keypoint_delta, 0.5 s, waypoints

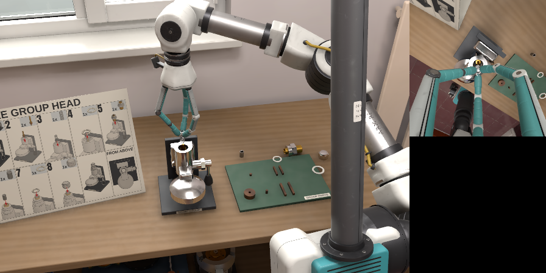R -72 705 936, 0 100 0, 96 0 27, 8, tips 0 -9 199, 10 5 200, -9 6 199. Base. Camera 928, -1 61 79, 100 2 0

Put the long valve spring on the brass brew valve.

R501533504508500495493500491t500506498i488493495m511496496 B500500500
